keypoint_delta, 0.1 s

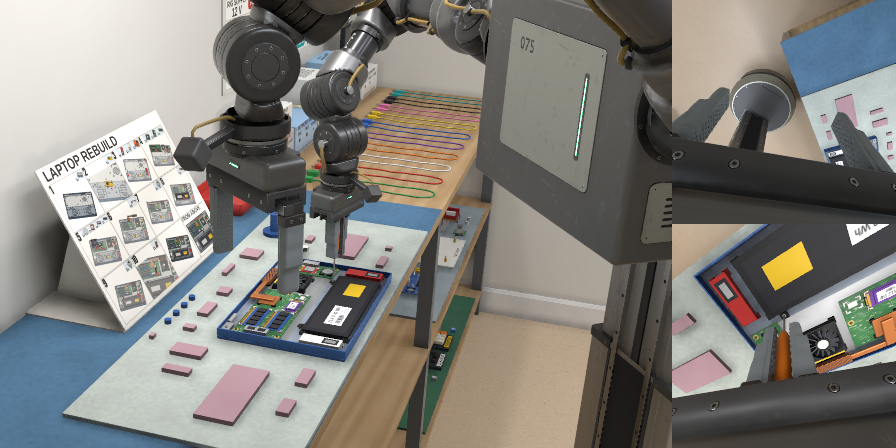R 28 677 1572, 0 100 0, -54 0 -84, 14. L -67 395 881, 0 100 0, -62 0 79, 110. Base. Camera 766, 2 37 93, 100 -4 0

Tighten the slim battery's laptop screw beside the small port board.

R500502500492500489507500512 L499500500 B500500500
